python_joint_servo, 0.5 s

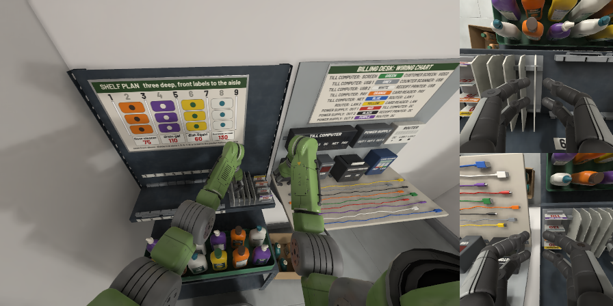R joints 14 -11 86 43 132 132 28, 554 -316 1112, 23 -6 -97, 1 100 -6, 20, tips 18 -18 146, 18 18 147, -18 18 147, -18 -18 147. L joints -28 40 28 31 138 122 76, 604 -77 1019, 2 0 -100, 0 100 0, 20, tips 18 18 146, 18 -18 146, -18 -18 146, -18 18 146. Torso joints 828. Base. Camera 119 -11 1684, 75 -8 -65, -11 -99 0
right.servo_j([0.243, -0.192, 1.508, 0.757, 2.296, 2.307, 0.483])
right.gripper.move(0.020)
right.move_thumb(0.018, -0.018, 0.146)
right.move_index(0.018, 0.018, 0.147)
right.move_middle(-0.018, 0.018, 0.147)
right.move_ring(-0.018, -0.018, 0.147)
left.servo_j([-0.487, 0.701, 0.493, 0.541, 2.401, 2.127, 1.320])
left.gripper.move(0.020)
left.move_thumb(0.018, 0.018, 0.146)
left.move_index(0.018, -0.018, 0.146)
left.move_middle(-0.018, -0.018, 0.146)
left.move_ring(-0.018, 0.018, 0.146)
torso.move(0.828)
base.move(0.000, 0.000, 0.000)

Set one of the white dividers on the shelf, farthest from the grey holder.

left.servo_j([-0.488, 0.709, 0.432, 0.548, 2.441, 2.058, 1.362])
left.gripper.move(0.008)
left.move_thumb(0.018, 0.011, 0.146)
left.move_index(0.018, -0.012, 0.146)
left.move_middle(-0.018, -0.012, 0.146)
left.move_ring(-0.018, 0.012, 0.146)
